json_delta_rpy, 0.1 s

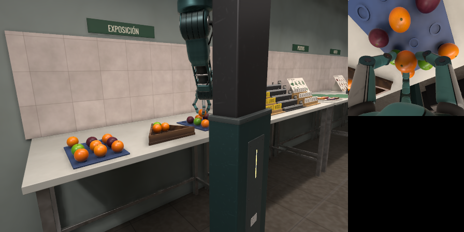R 371 -398 99, 3 0 -100, -95 -30 -3, 48, tips 0 -33 152, 28 16 152, -28 16 152. Base. Camera -437 603 323, 72 -66 -19, -68 -73 -4

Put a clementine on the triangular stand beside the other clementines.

{"arm": {"position": {"x": 0.2, "y": 23.0, "z": 5.0}, "rotation": {"roll": -0.2, "pitch": -1.1, "yaw": -2.7}, "grip": 0.23}}
